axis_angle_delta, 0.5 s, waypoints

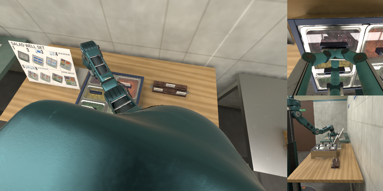R 334 500 183, -4 -8 -100, -21 -97 9, 2, tips 0 -8 151, 6 4 151, -11 6 152. Base. Camera 82 30 846, 35 20 -91, 49 -87 0

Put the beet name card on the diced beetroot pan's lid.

position: 0.1 0.1 -0.7; gripper: 0.0; thumb: 0.0 0.6 -0.3; index: -0.8 -0.5 -0.5; middle: 1.2 -0.6 -0.7
base: 0.0 0.0 0.0
